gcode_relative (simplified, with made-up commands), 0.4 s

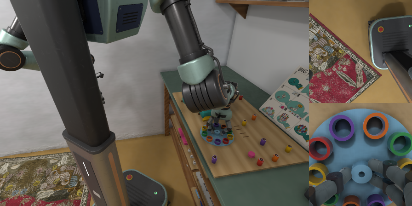R 299 -409 33, 0 0 -100, 1 100 0, 21, tips 0 -19 145, 12 18 146, -12 19 147. L 159 281 110, 0 0 -100, -17 -99 0, 126, tips 0 75 145, 12 -74 147, -12 -74 147. Base. Camera -376 -492 608, 70 47 -54, 53 -85 -4

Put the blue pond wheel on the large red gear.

T1 G91 G1 X0.4 Y-0.2 Z2.3 A0.0 B0.0 C0.0 S2.8
T1 M100 (thumb) 0.0 11.8 -4.8
T1 M100 (index) 0.0 -9.1 -2.8
T1 M100 (middle) 0.0 -9.1 -3.8
